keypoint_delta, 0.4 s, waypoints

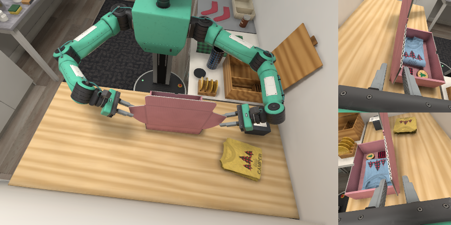R -130 658 341, 82 57 -6, -8 1 -100, 32. L 295 659 305, -82 57 7, 8 -1 100, 32. Base. Camera 888, 6 89 46, 100 -7 0

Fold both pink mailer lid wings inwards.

R517510498500499495501500507 L482510501500501494501501506 B500500500
